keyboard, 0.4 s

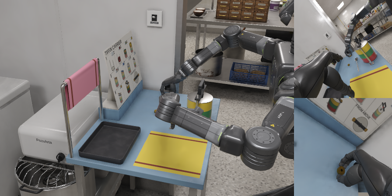R 118 807 1613, -3 100 2, -89 -3 45, 24, tips 15 25 125, 24 64 126, 6 64 126, -10 40 67, -21 39 60. L 105 614 1082, 6 86 50, -10 50 -86, 96, tips 15 12 123, 21 -106 124, 4 -106 125, -13 -107 122, -28 -104 102. Base. Camera 1642, 0 45 89, 100 0 0

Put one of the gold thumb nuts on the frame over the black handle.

R> x17 thumb 0 4 -1 index -1 -2 -1 middle 0 -2 -2 ring 0 0 -2
